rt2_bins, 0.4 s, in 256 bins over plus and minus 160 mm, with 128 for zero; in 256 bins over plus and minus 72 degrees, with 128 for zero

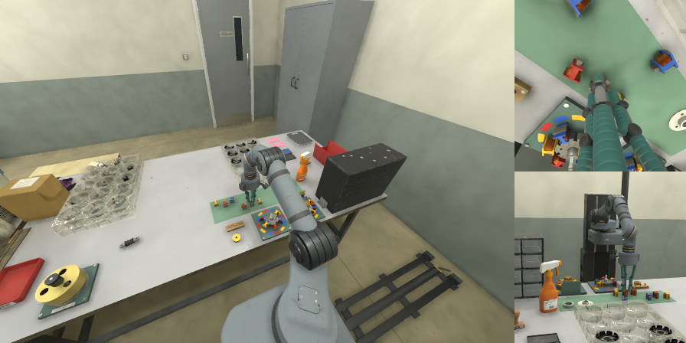R 650 -76 40, 0 0 -100, 100 -7 0, 23. Base. Camera 19 137 821, 71 -28 -64, -37 -93 0

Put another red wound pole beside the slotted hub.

0 126 126 153 128 128 120 255 128 128 128
